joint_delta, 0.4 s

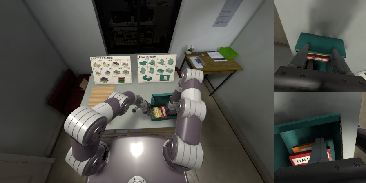R joints 17 64 5 108 -25 7 -87, 385 -302 28, -6 -4 -100, -100 -7 6, 0. L joints -32 29 78 41 61 27 -108, 398 -126 72, 4 -48 -88, 100 7 0, 60. Torso joints 847. Base. Camera 14 -2 865, 61 -2 -80, -4 -100 0

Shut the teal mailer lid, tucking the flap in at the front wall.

R519518478491539516441500 L499513489501491501509501 T499 B500500500
